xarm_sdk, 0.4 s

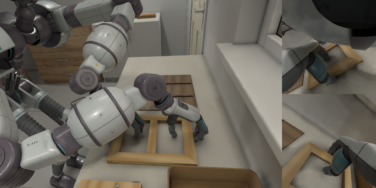R 873 -169 23, 0 -1 -100, 99 16 0, 56, tips 21 21 153, 30 97 155, 6 97 155. L 648 -210 22, 0 0 -100, -98 -18 0, 76, tips 21 -8 153, 29 -104 155, 6 -105 155. Camera 902 -680 548, -28 78 -55, 96 28 -9
right.set_servo_cartesian([873.3, -169.1, 23.4, 179.9, 0.5, 99.4])
right.set_gripper_position(398)
right.move_thumb(21.4, 20.6, 153.4)
right.move_index(30.0, 96.6, 154.8)
right.move_middle(5.9, 97.0, 155.0)
left.set_servo_cartesian([648.2, -210.0, 22.3, -179.9, -0.1, -79.8])
left.set_gripper_position(541)
left.move_thumb(21.2, -8.5, 153.3)
left.move_index(29.5, -104.5, 154.7)
left.move_middle(5.7, -104.9, 154.7)

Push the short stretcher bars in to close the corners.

right.set_servo_cartesian([882.9, -167.1, 26.6, 179.9, 0.5, 99.4])
right.set_gripper_position(381)
right.move_thumb(21.6, 19.9, 153.4)
right.move_index(29.4, 95.1, 155.1)
right.move_middle(5.9, 95.7, 154.1)
left.set_servo_cartesian([639.0, -211.8, 25.4, -179.9, -0.1, -79.8])
left.set_gripper_position(501)
left.move_thumb(21.8, -13.7, 152.6)
left.move_index(29.4, -104.1, 154.6)
left.move_middle(5.7, -105.1, 154.8)
